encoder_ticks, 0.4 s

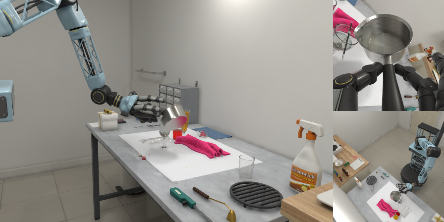R joints -48 57 -14 110 -102 54 -153, 756 227 198, 80 -47 -37, -7 -68 73, 18, tips 0 -22 175, 30 95 176, 0 19 177, -30 94 176. Torso joints 612. Camera 197 -891 479, 48 86 -20, 87 -48 2
1496,2697,1890,3298,891,2658,306,18,0,-22,175,30,95,176,0,19,177,-30,94,176,612

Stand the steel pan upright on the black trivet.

1502,2691,1892,3307,875,2650,336,3,0,0,165,30,95,176,0,-13,161,-30,94,176,612
